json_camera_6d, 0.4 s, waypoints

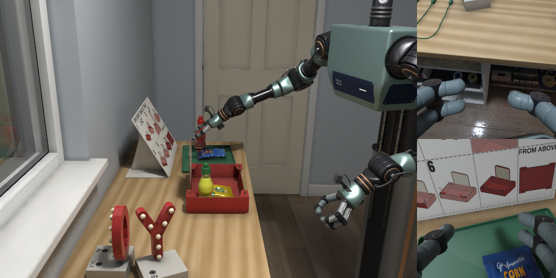R -55 -21 1919, -77 56 31, 15 -32 94, 76, tips 0 -47 146, 12 45 147, -12 46 147. L 327 235 1192, -76 64 14, -7 -29 96, 44, tips 0 31 129, 12 -30 130, -12 -30 131. Base. Camera 1485, 1 -95 -32
{"right": {"position": [-0.055, -0.021, 1.919], "rotation": [-0.618, -0.769, -0.162, 0.147, -0.316, 0.937], "gripper": 0.076, "thumb": [0.000, -0.047, 0.146], "index": [0.012, 0.045, 0.147], "middle": [-0.012, 0.046, 0.147]}, "left": {"position": [0.327, 0.235, 1.192], "rotation": [-0.648, -0.716, -0.261, -0.069, -0.286, 0.956], "gripper": 0.044, "thumb": [0.000, 0.031, 0.129], "index": [0.012, -0.030, 0.130], "middle": [-0.012, -0.030, 0.131]}, "base": [0.000, 0.000, 0.000]}

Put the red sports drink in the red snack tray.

{"right": {"position": [-0.055, -0.022, 1.915], "rotation": [-0.618, -0.769, -0.164, 0.150, -0.320, 0.935], "gripper": 0.076, "thumb": [0.000, -0.048, 0.145], "index": [0.012, 0.046, 0.147], "middle": [-0.012, 0.046, 0.147]}, "left": {"position": [0.327, 0.238, 1.189], "rotation": [-0.648, -0.714, -0.263, -0.068, -0.290, 0.955], "gripper": 0.044, "thumb": [0.000, 0.031, 0.130], "index": [0.012, -0.029, 0.131], "middle": [-0.012, -0.030, 0.131]}, "base": [0.026, 0.052, -0.155]}
